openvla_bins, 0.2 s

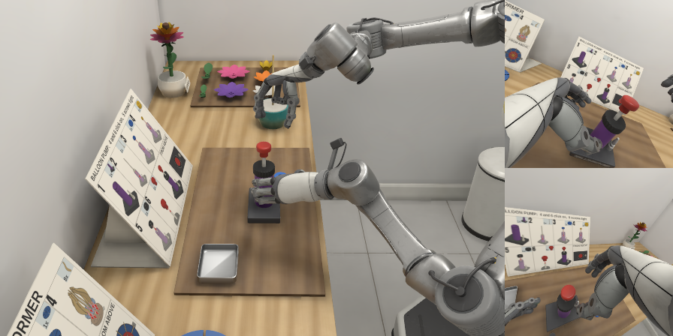R 52 -124 1270, -18 92 35, -75 -36 55, 65, tips 12 10 134, 26 91 136, 6 92 135, -11 43 72. L 55 32 1263, -31 -2 95, 93 -22 30, 76, tips 11 -6 134, 25 -98 135, 6 -98 135, -11 -96 131. Base. Camera 906, -2 -82 -58

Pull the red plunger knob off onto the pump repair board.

120 139 125 148 140 115 140 128 134 128 128 127 128 128 127 128 128 129 126 124 139 148 133 128 129 171 128 122 128 128 131 128 128 129 128 128 130 128 128 128 128
